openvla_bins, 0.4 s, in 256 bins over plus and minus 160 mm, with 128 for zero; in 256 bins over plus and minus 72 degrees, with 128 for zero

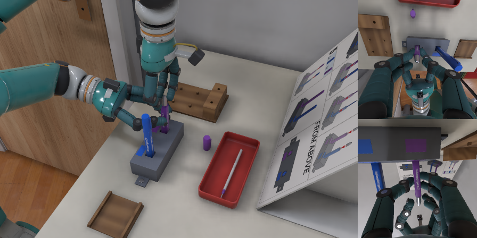R -35 -6 779, 94 34 -3, 28 -70 66, 8, tips 0 -13 145, 12 12 146, -12 11 146. L -35 -42 742, 0 71 70, -39 65 -66, 18, tips 0 18 145, 12 -17 147, -12 -16 147. Camera 638, -3 -69 -72

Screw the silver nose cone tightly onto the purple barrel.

128 128 128 128 128 128 0 128 128 128 128 128 128 128 128 128 129 131 125 128 67 68 37 128 128 128 128 128 128 128 128 128
